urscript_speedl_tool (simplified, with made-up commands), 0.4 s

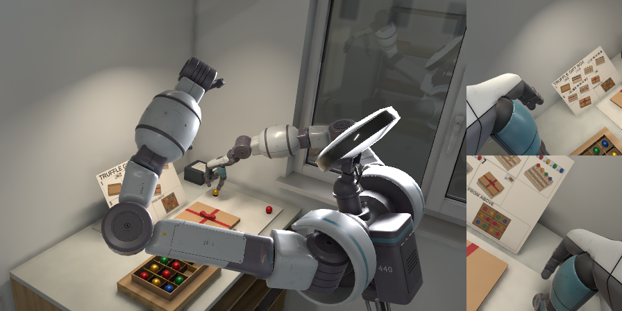R -14 1017 1856, -4 100 -4, -87 -2 49, 16, tips 22 33 153, 23 84 155, 9 55 93. L -149 536 1264, 0 100 0, 77 0 -63, 119, tips 21 14 152, 30 -130 154, 6 -130 154. Base. Camera 1971, 3 42 91, 100 -7 0

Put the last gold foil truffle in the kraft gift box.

right: speedl(in_tool([-0.117, 0.043, 0.026, -0.01, 0.01, 0.07]), a=5)
right: rq_move(222)
right: set_thumb([0.000, 0.000, 0.000])
right: set_index([0.000, 0.000, 0.000])
right: set_middle([0.000, 0.000, 0.000])
left: speedl(in_tool([0.000, 0.000, 0.000, 0.00, 0.00, 0.00]), a=5)
left: rq_move(0)
left: set_thumb([0.000, 0.000, 0.000])
left: set_index([0.000, 0.000, 0.000])
left: set_middle([0.000, 0.000, 0.000])
set_base([0.000, 0.000, 0.000])
